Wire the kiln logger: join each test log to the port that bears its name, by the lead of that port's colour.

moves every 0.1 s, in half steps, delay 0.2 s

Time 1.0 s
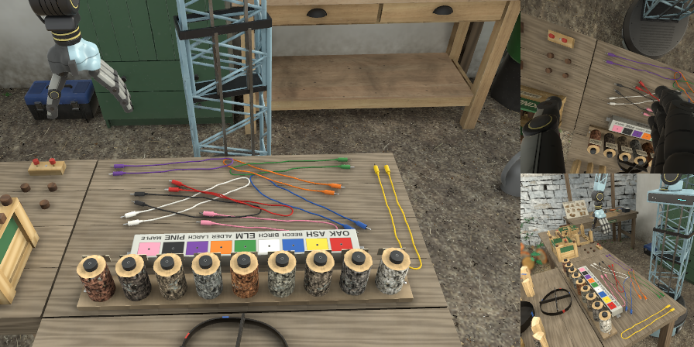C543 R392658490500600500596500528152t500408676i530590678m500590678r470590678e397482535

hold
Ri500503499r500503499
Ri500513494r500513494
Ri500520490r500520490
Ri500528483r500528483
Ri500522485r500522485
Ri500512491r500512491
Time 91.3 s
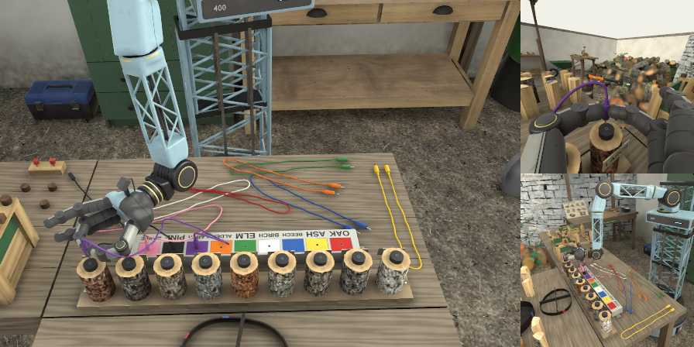C543 R406690401440507420420500560004t500484657i530595676m500511660r470603673e436573482

hold
R500502500
R500506500
R498510501
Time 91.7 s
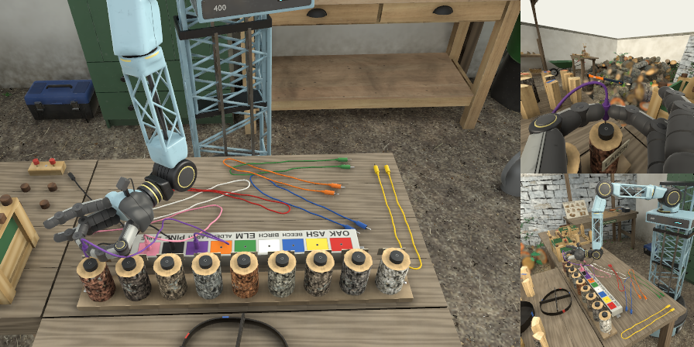C543 R405690401441507420420500560004t500484657i530595676m500511660r470603673e436573482

R498512501
R498512501
R498510499
R497510497
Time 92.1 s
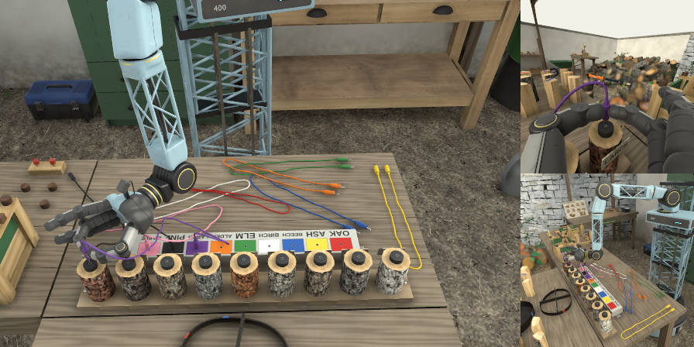C543 R405692401441507420420500560004t500484657i530595676m500511660r470603673e436574482

R498508499
R500508500
R502508501
R502508501
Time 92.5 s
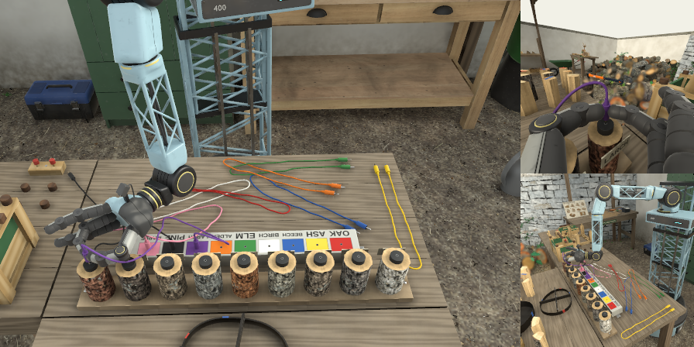C543 R405694400441507420420500560004t500484657i530595676m500511660r470603673e436577482

R502512501
R502514499
R500516500
R501516502
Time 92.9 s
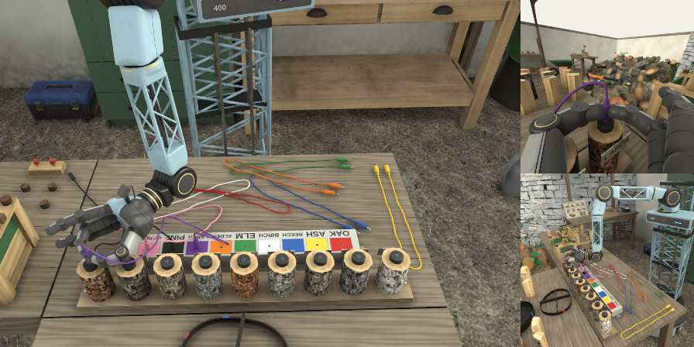C543 R405696400441507420420500560004t500484657i530595676m500511660r470603673e436578482

R502520501
R502524501
R502522501
R502524501
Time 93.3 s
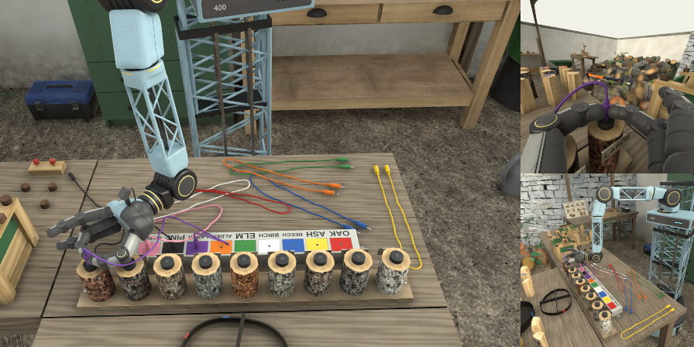C543 R405698400441507420420500560004t500484657i530595676m500511660r470603673e436580481

R502530501
R499502498
R500500500
hold
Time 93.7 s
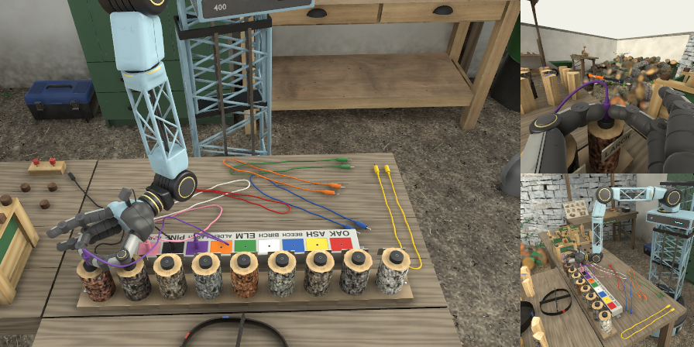C543 R405698400441507420420501560004t500484657i530595676m500511660r470603673e436581481

hold
hold
hold
R502498501
hold
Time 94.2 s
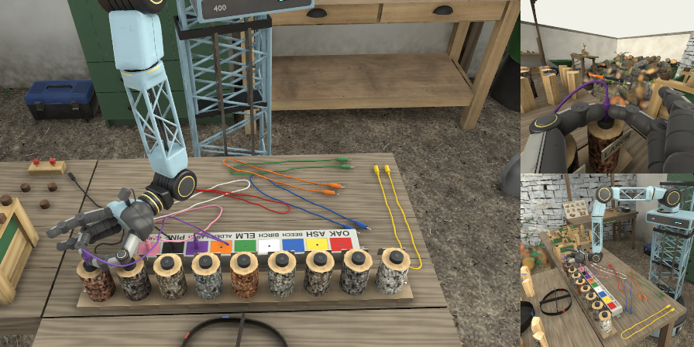C543 R405698400441507420420500560004t500484657i530595676m500511660r470603673e436580481

hold
Rt500520487m500467475r500506496
R502496501t500514491i500508496m500476483r500510494
Rt500502498i500517491m500494494r500516488
Rt500493501i500522487m500509499r500512491
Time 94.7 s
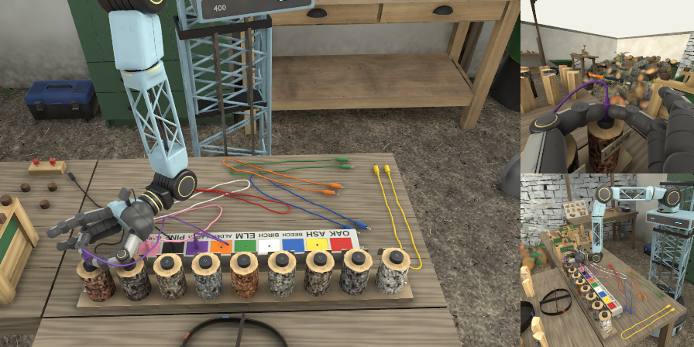C543 R405698400441507420420500560004t500484657i530595676m500511661r470603673e436580481

Rt500491501i500522485m500511499r500514489
Rt500491501i500515489m500512500
Rt500496500m500506501
Rm500501501
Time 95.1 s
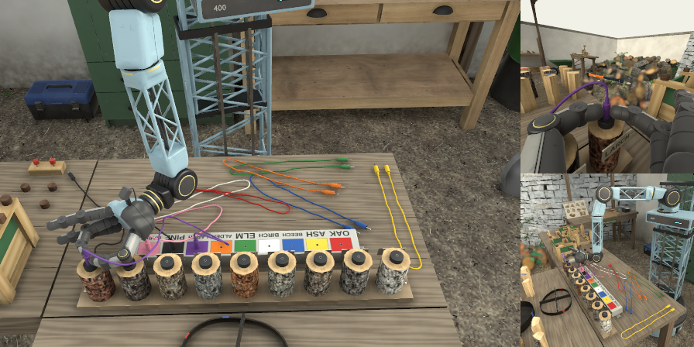C543 R405697401441507420420500559013t500480658i530617664m500517659r470619662e436580481

Ri500502498r500501499
Rm500499500
hold
R501500502r500502498
R503500503
R511496516
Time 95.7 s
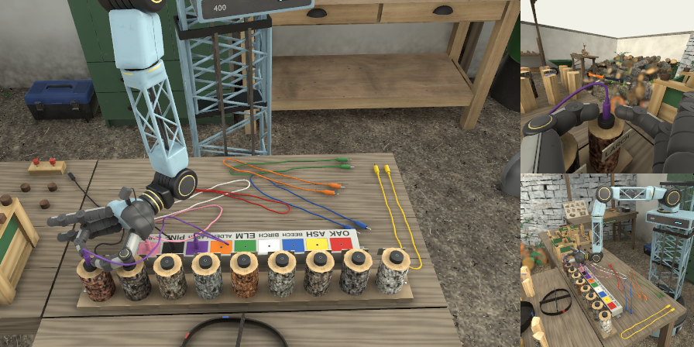C543 R405697401441507420420500560023t500476658i530623659m500522660r470623659e436580481

R524490533
R548486557
R571484579499500498500
R594486585500500494500
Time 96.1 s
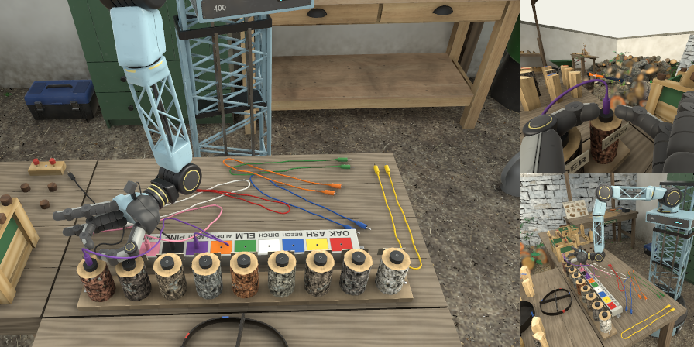C543 R409696406441508420420500559023t500476658i530623659m500522660r470623659e436578481

R608492583502502485500
R614500575506502471500
R616504568509502460500
R614506563513504450500
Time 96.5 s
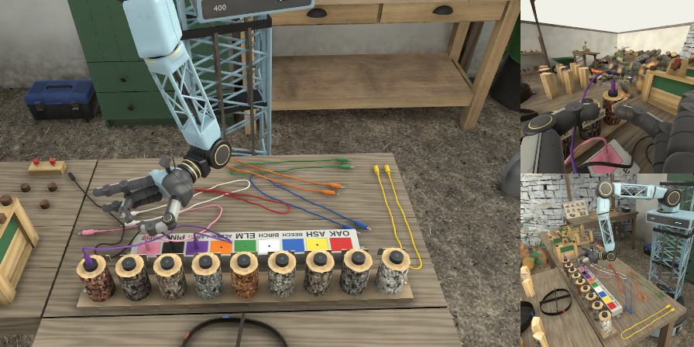C543 R426694422441512420420504560023t500476658i530623659m500522660r470623659e441572481

R615508560515508444500
R614508556518512441500
R614510556520514440500
R614510554520516440500
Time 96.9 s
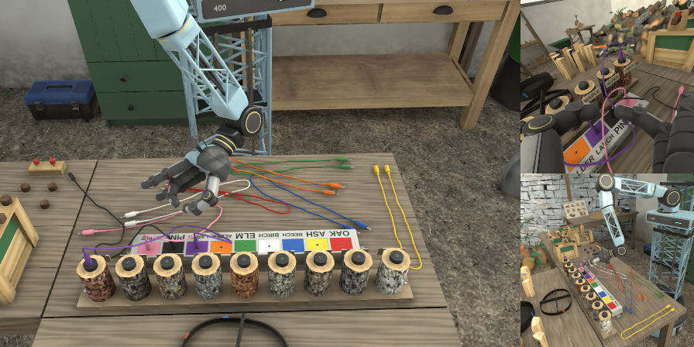C543 R454696437448542426430529565023t500476658i530623659m500522660r470623659e438564483

R616512554521518442500
R616510554524522445500
R613510552526524447500
R616512554529526448500e463524509
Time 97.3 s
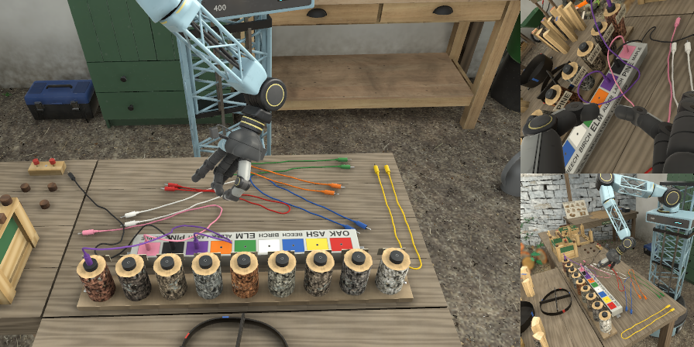C543 R476698448461568437451543576023t500476658i530623659m500522660r470623659e431560487

R614514554529528450500e464540504
R615512552532530451500e473548501
R615512552535532454500e477556498
R615514552536532458500e484566494
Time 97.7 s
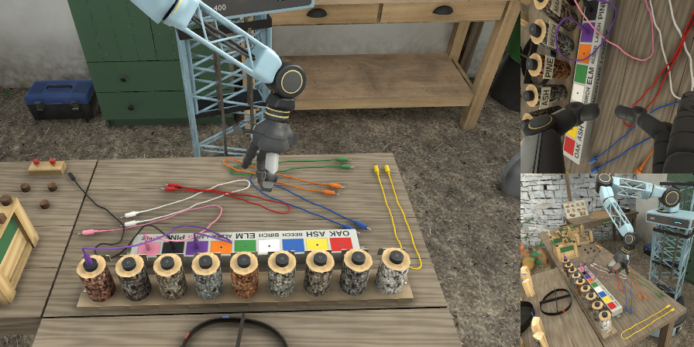C543 R500701460480589459484538591023t500476658i530623659m500522660r470623659e426564488

R615516552536532460500e493578492
R618522553536530467500e508582485
R616528554531526472500e528586481
R603544547524518481500e538586479
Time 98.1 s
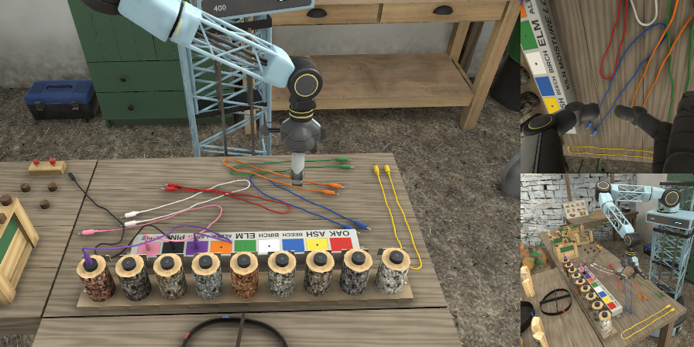C543 R528705474504599488518511598023t500476658i530623659m500522660r470623659e423578487

R580558539515510487500
R548554521
R517546510501502498500
R500524500
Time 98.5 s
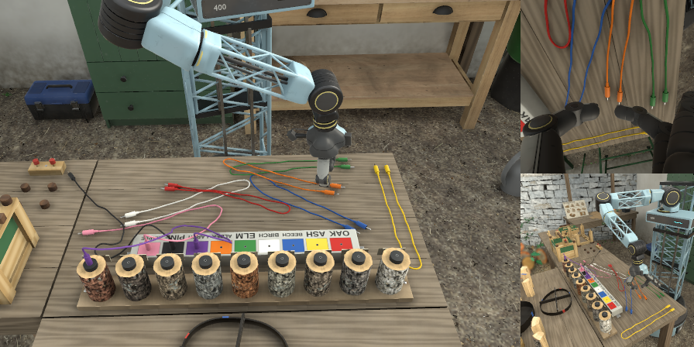C543 R548714484515599502530493595023t500476658i530623659m500522660r470623659e432595482

hold
R500500500
hold
hold
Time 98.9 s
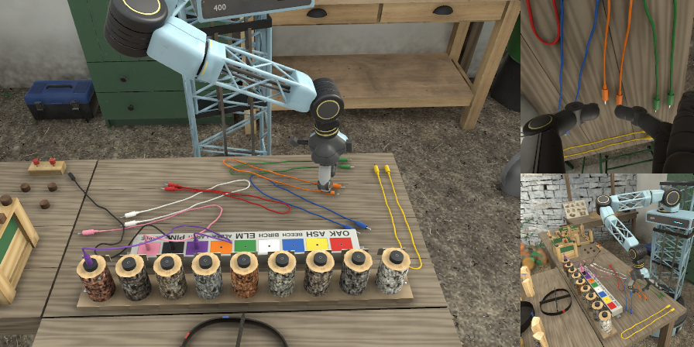C543 R548719484515599502530493595023t500476658i530623659m500522660r470623659e434599481

R492508502
R485518504499498498500
R480532504499496498500
R482542503500494500500e487526506
R488544501e493530504
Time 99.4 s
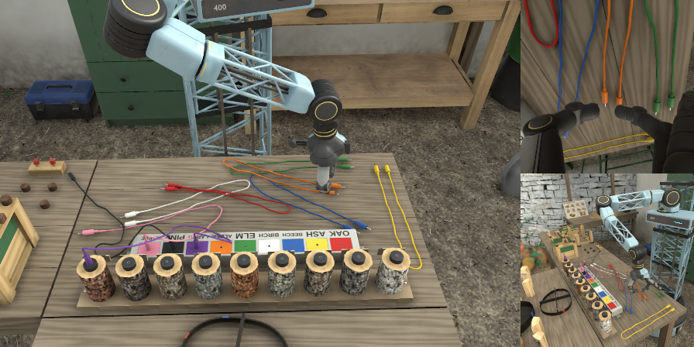C543 R547721484516599502530493595023t500476658i530623659m500522660r470623659e433600482

R494540502500498500500
R498528501
R502516499
R508508498
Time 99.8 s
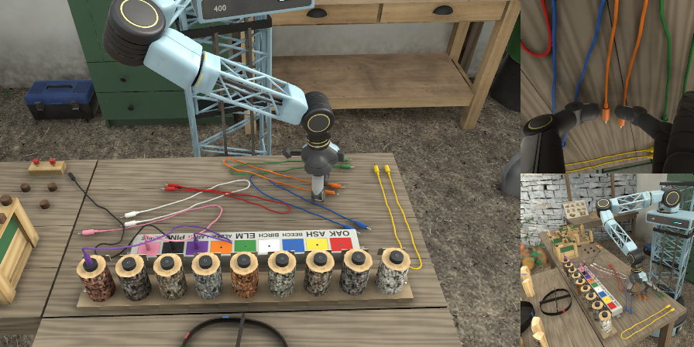C543 R544729485516599503527493596023t500476658i530623659m500522660r470623659e431606483

R515504496
R521504494
R521506494t500500501
R514506498
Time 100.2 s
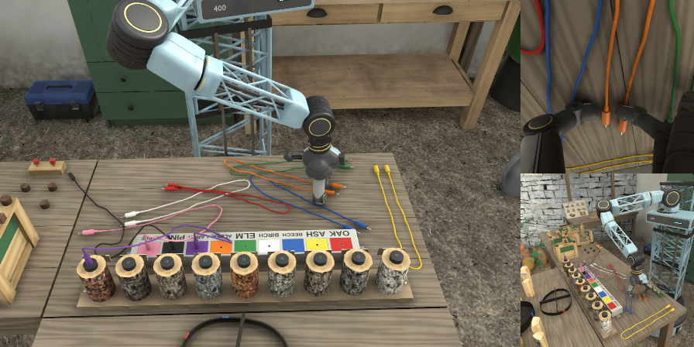C543 R545732485516599503527493596022t500476657i530623659m500522660r470623659e433608482

Rt500499502
hold
Rt500498503
Rt500499502i500502498m500498500r500502498
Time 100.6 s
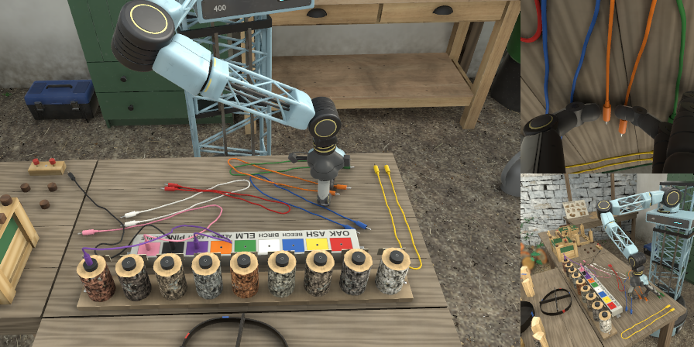C543 R548732484515599502527494596021t500478656i530623659m500522660r470623659e436608481

Rt500503502m500495500
Rt500503501
Rt500503501m500495500
Rt500503501m500495500
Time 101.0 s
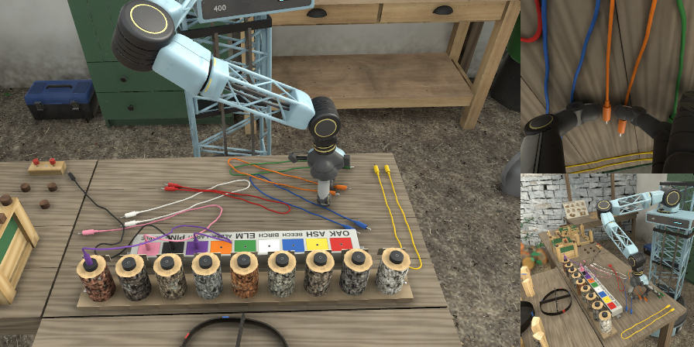C543 R548732484516599502527494596019t500478657i530622659m500520660r470622659e436608481

Rm500495500
Rt500503501m500495500
Rt500503501m500500501
Rt500502499i500502498m500493497r500502498
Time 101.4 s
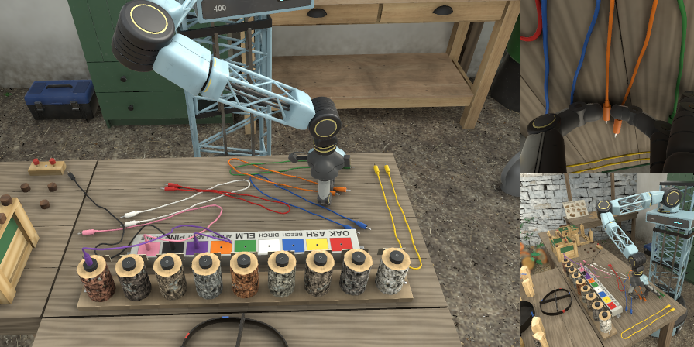C543 R549732484516599502527494596010t500481657i530622660m500515660r470622659e436608481

Rt500510494i500499501m500481488r500499501
Rt500517490i500496504m500470479r500495504
R500504500t500519489i500493506m500469477r500492506
Ri500491506m500470478r500491507
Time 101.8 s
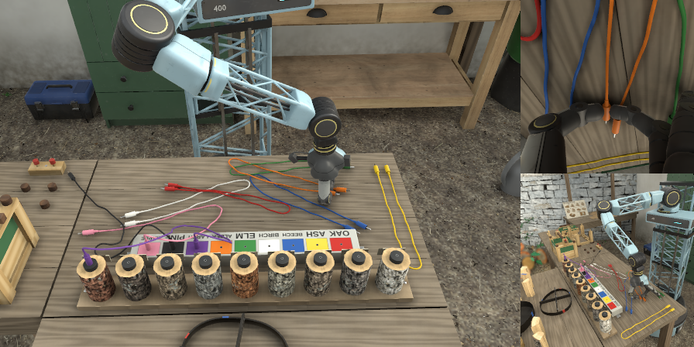C543 R549732484516599502527493596006t500483656i530621660m500512659r470622660e436608481

Ri500492506
Rt500519488i500492505m500469477r500492506
Ri500492505r500492506
hold
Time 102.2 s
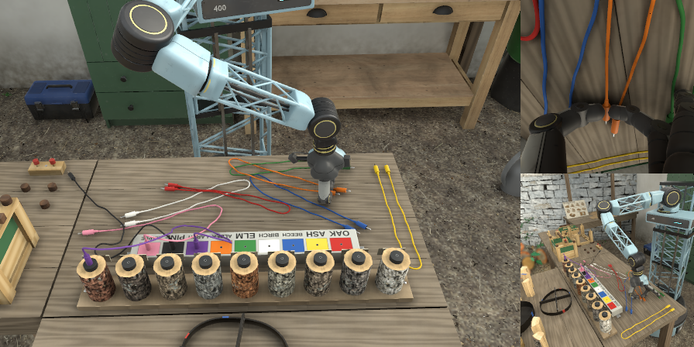C543 R549732484516599504527492596004t500484656i530614666m500511659r470618663e436608482

Ri500492505r500492506
hold
Ri500492505
hold
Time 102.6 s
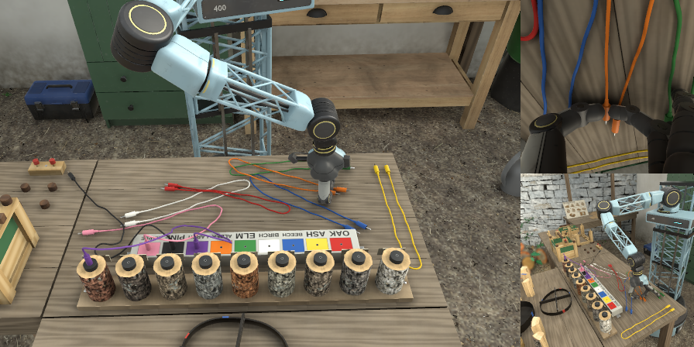C543 R549732484517598505527491596004t500484657i530611668m500511660r470615665e435609482

Rt500520488i500492505r500494504
hold
R499502498
R499488498
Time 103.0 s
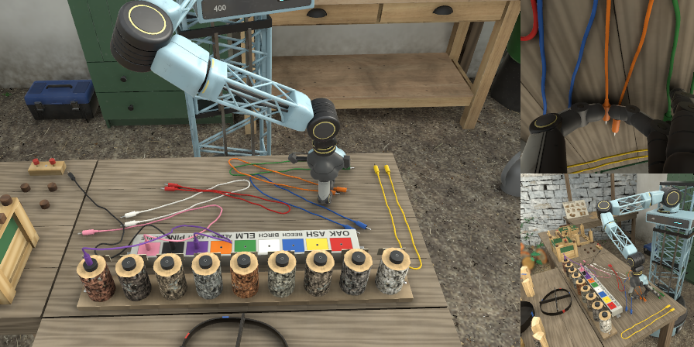C543 R549732484517598505527490596004t500484657i530609669m500511660r470614666e435609482

R496468495493498504500i500492505m500467476r500493504
R481440485488494508500i500494503r500494504e499444496
R462422471484488515500r500495503e501418496
R442432459475478528500t500520487i500498501r500495503
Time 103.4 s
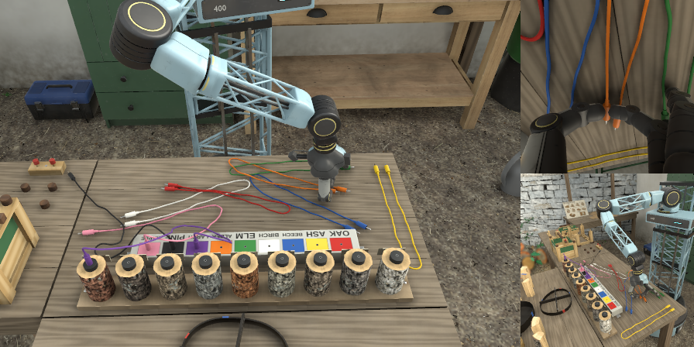C543 R549730484516599504527491596004t500485657i530604672m500512660r470609669e435606481

R432452451466468539500i500497501r500497501
R429466448462464547500i500496501r500498501e573410485
R426472445463466552500i500497501r500497501e585426486
R424478445467468558500i500497501r500496502e598440486
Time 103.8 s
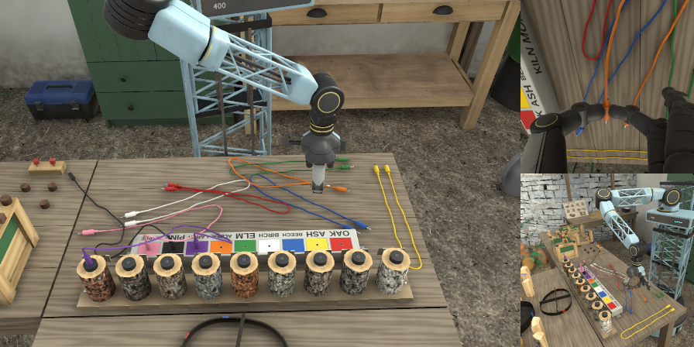C543 R539716476502599490514509598003t500485657i530600674m500511660r470603673e439586480

R425480443469468559500e600454487
R427484444472470562500r500496501
R425486443475474566500
R425488443478476567500r500497501
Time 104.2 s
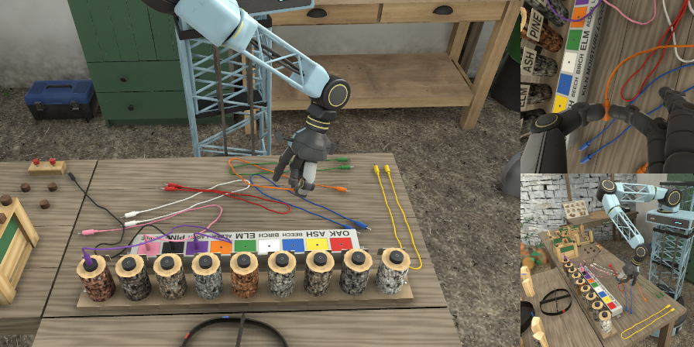C543 R520710463469586459476535591003t500485657i530595676m500511660r470599675e456573477

R424488445480480568500
R421488444483484572500
R421492442485488571500e587554498
R417496437487492568500e564564498
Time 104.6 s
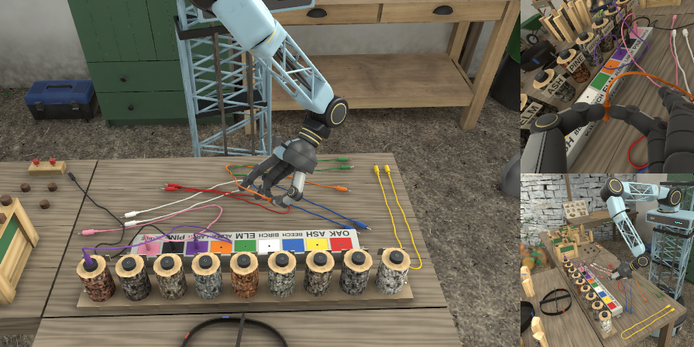C543 R503706450445557439444529577003t500485657i530594676m500511660r470595676e478572476

R414504435488496560500
R417520437493498540500
R429534443495500520500
R451536462
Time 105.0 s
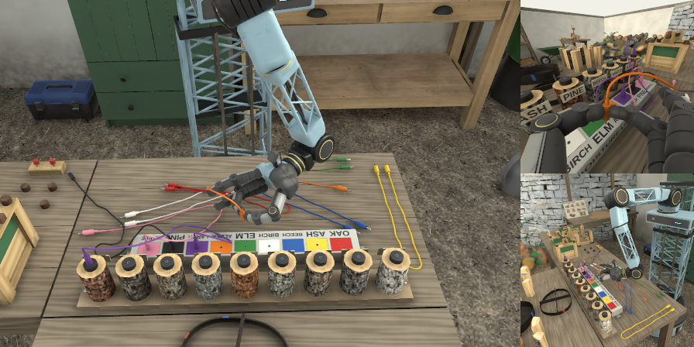C543 R488704438432524431430508571003t500485657i530594676m500511660r470595676e491583475

R474530481501500502500
R490518493
hold
hold
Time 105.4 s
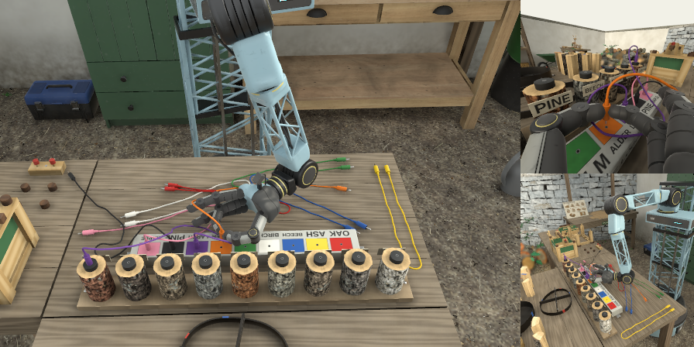C543 R475711427430512430430501571003t500485657i530594676m500511660r470595676e490591475

hold
hold
R500502500499500502500
R500502500495500506500
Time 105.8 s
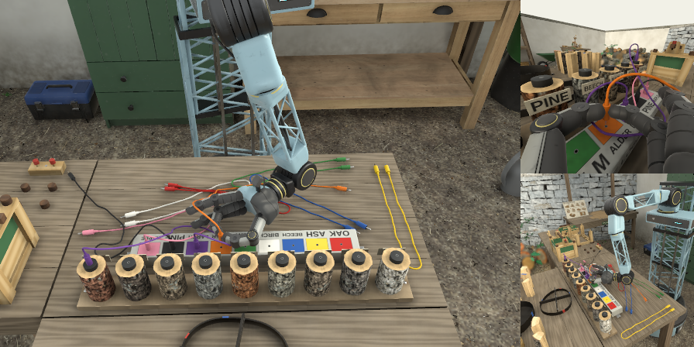C543 R474712427430513430429500571003t500485657i530594676m500511660r470595676e490592475

R501504502493500506500
R501504502495500506500
R500506500
R500508500
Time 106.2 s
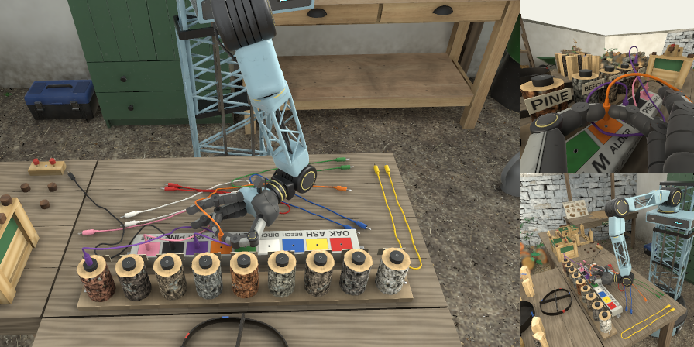C543 R475712427429508430429500571003t500485657i530594676m500511660r470595676e491595475

R498510499
R495510497
R495510497
R500508500
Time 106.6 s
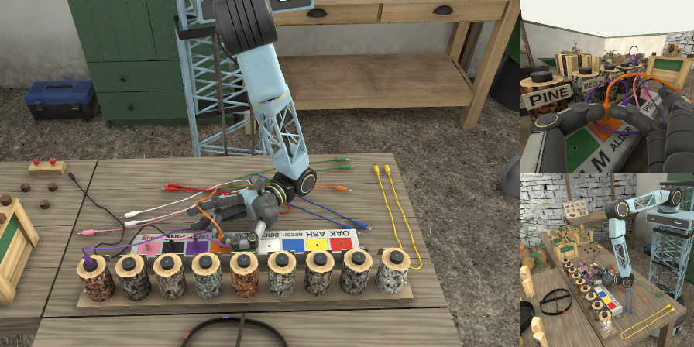C543 R474714427429507430430500571003t500485657i530594676m500511660r470595676e492597475

R502508501
R502510501t500519488m500469477r500499500
R501512502t500521486m500467474
R501514502
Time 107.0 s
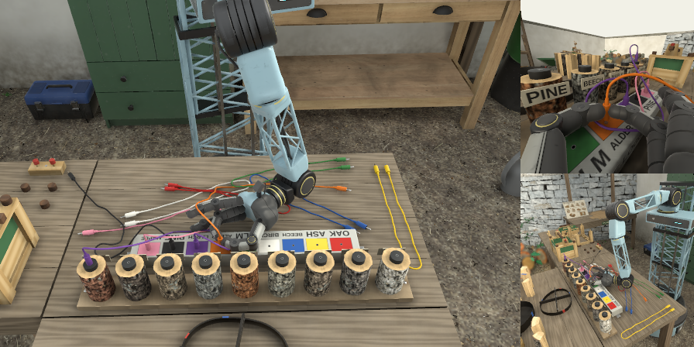C543 R474715427429507430430500571003t500485657i530594676m500511661r470595676e492599475

R501516502r500501500
R501518502
R501522502
R502526501
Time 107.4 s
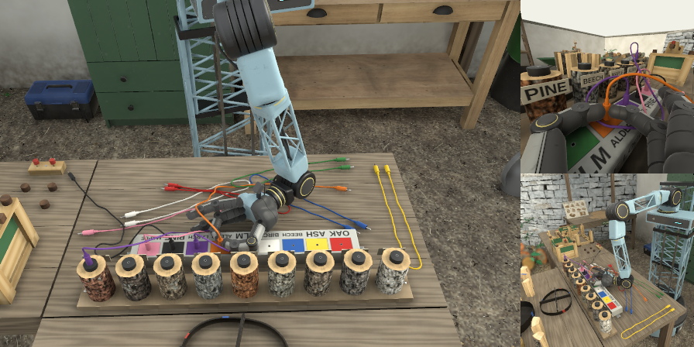C543 R474717427429508430430501571003t500485658i530594676m500512661r470595676e492600475

R499500498501500502500
R502496499498500507500
hold
hold
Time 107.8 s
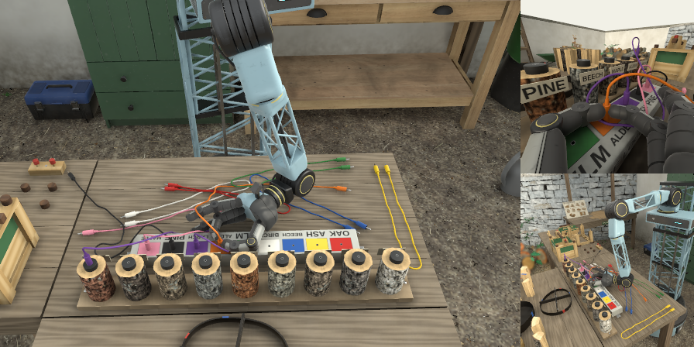C543 R474718427430512430429501571004t500485658i530594676m500512661r470595676e490598475

hold
hold
R502496501
R502494501
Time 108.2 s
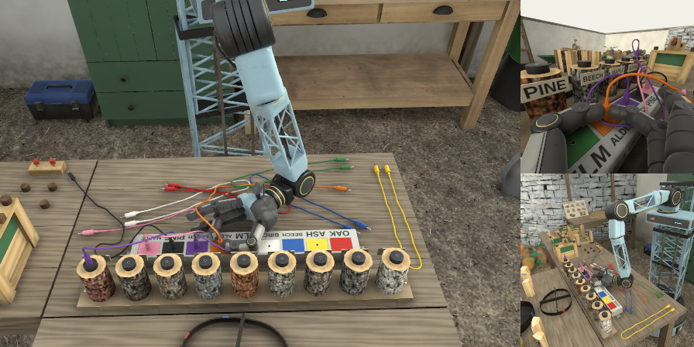C543 R474717427430510430429501571003t500485658i530594676m500512661r470595676e491599475

hold
hold
R500494500497500505500
hold
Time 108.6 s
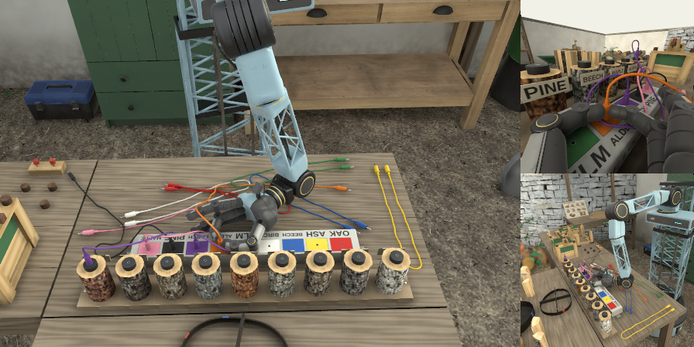C543 R474717427430509430429501571003t500485658i530594676m500512661r470595676e491599475

R502496499
R502504499
R500510500
R500512500
R501514502
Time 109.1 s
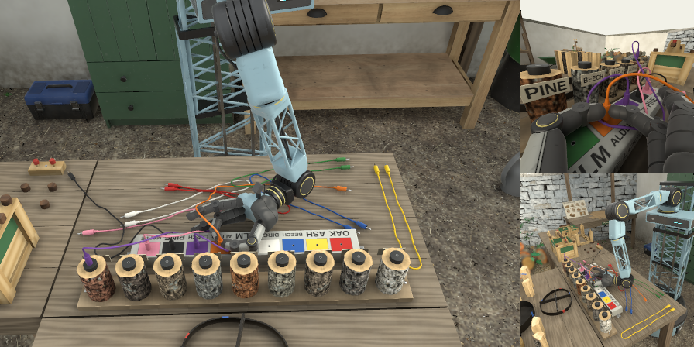C543 R474717427430509429429501571003t500485658i530594676m500512661r470595676e492599475

hold
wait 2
R502506501t500518488i500503499m500469477r500502499
R502500501t500508494i500514493m500484488r500514493
Rt500496499i500519489m500503497r500524486
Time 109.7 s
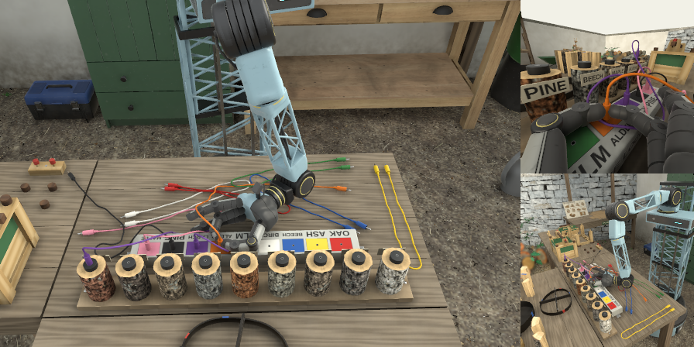C543 R474717427430509429429501571003t500485658i530594676m500512661r470595676e491599475

R502500501t500491500i500521487m500510499r500522486
Rt500491501i500518487m500511500r500519485
R504502501i500512491r500507494
R518500503t500497500i500507494m500503500r500505496
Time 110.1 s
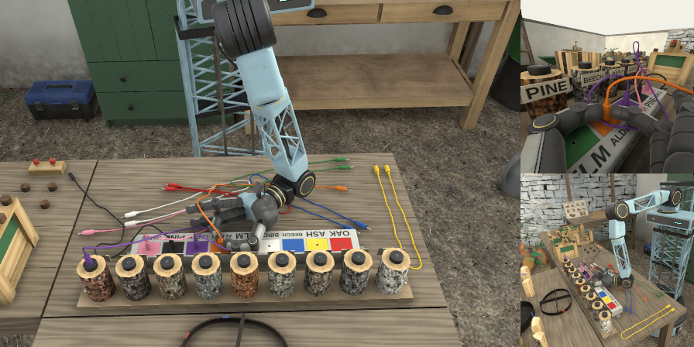C543 R474717427430508429429500571013t500480657i530615665m500517659r470618663e492599475

R537496506t500499500r500503497
R571490507m500499500r500502498
R597484511501502498500
R608476527509504481500
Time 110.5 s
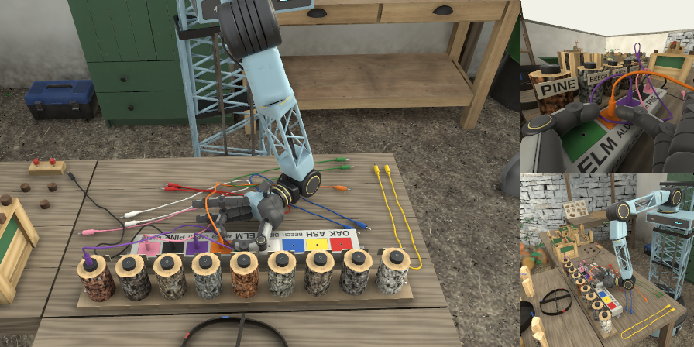C543 R480716428430508429429500571023t500476657i530624657m500522660r470624658e494600475

R600470544516504462500
R574464562524506447500
R547462576529510442500
R522462583531512441500e379396500
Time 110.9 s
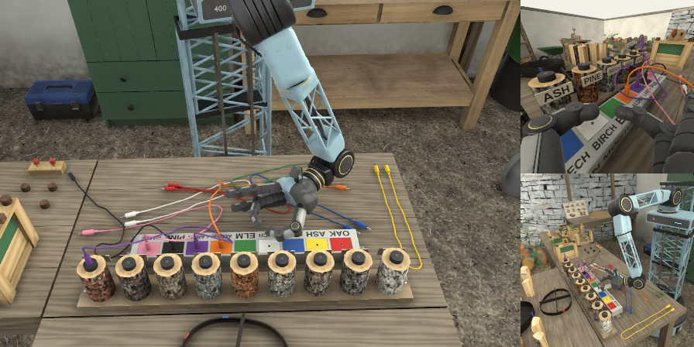C543 R500712433430522432431505572023t500476658i530625657m500522660r470624657e500591476

R506464584529514444500e362410507
R492466581530516447500e363414517
R485470577532516451500e388402529
R483472578532516451500e412386542
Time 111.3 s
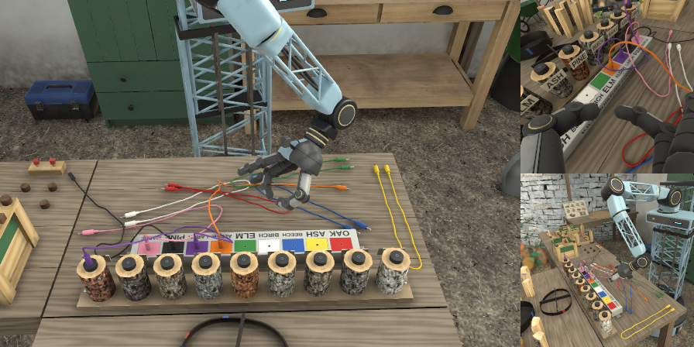C543 R507704453445566448444517581023t500476658i530625657m500522660r470624657e477570476

R482472580534520451500e424378553
R477474584536522452500e426382561
R475476586539522453500e427390565
R474478591540522453500e436404567
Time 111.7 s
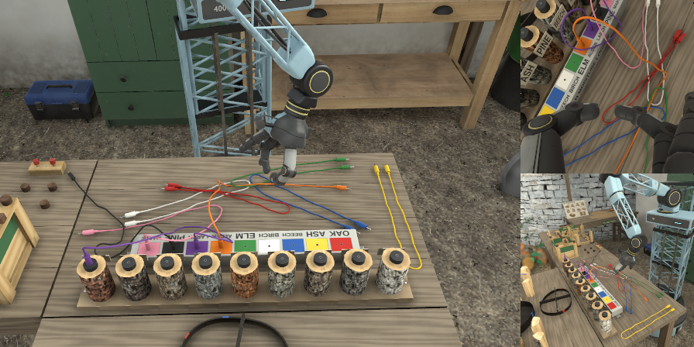C543 R504699470467590471461515591023t500476658i530625657m500522660r470624657e458547484

R478490590534520461500e449430552
R480506587526516469500e451474531
R485522563518510482500
R490530530
